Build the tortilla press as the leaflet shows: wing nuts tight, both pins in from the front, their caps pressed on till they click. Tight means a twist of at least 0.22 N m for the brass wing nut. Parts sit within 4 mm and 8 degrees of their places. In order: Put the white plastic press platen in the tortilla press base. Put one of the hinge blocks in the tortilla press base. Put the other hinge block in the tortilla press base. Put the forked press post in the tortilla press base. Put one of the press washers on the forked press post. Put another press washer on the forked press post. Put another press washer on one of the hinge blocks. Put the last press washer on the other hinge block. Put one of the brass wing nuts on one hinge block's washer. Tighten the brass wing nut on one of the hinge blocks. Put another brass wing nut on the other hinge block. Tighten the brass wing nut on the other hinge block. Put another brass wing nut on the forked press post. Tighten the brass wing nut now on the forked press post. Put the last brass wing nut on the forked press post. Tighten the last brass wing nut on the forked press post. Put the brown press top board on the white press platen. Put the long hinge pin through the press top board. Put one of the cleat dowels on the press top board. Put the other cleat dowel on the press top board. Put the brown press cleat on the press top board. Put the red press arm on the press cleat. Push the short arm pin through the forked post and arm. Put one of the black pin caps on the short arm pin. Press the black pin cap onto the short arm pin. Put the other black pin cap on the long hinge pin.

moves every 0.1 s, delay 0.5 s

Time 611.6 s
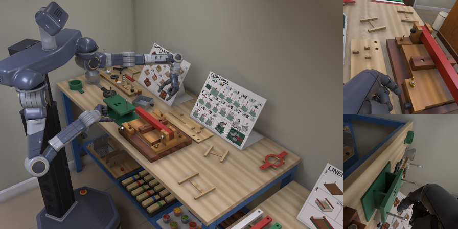C533 R418753640569550552439500580046t512505623i519588627m507544573r490541563l478539557e352756545 L489749700432568472442474577046t515495624i515411625m506456574r490460566l479461560e434709731

hold
hold
hold
hold
hold
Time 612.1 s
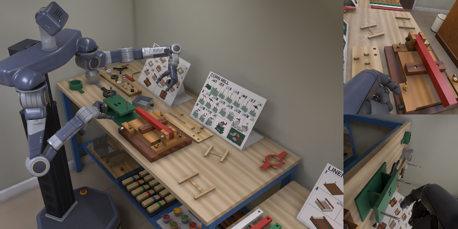C533 R417751640569550553439500580049t514503624i516590626m506544574r490541566l479539559e352757545 L488741701432568472442474577047t515496624i515411625m506456574r490460566l479461560e433706733

hold
hold
hold
hold
hold
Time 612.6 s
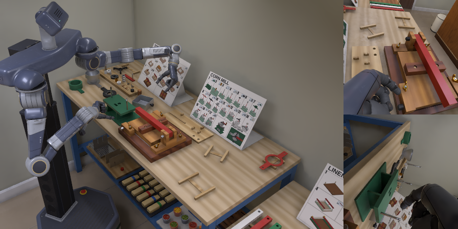C533 R417751640569550552439500580048t515504624i515589626m506544574r490541566l479539559e352757545 L488741701432568472442474577047t515496624i515411625m506456574r490460566l479461560e433706733

hold
hold
hold
hold
hold
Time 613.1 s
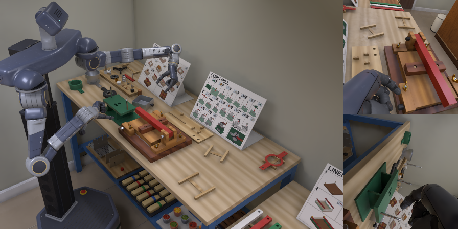C533 R417751640569550552439500580047t515504624i515589626m506544574r490541566l479539559e352757545 L488741701432568472442474577047t515496624i515411625m506456574r490460566l479461560e433706733

done
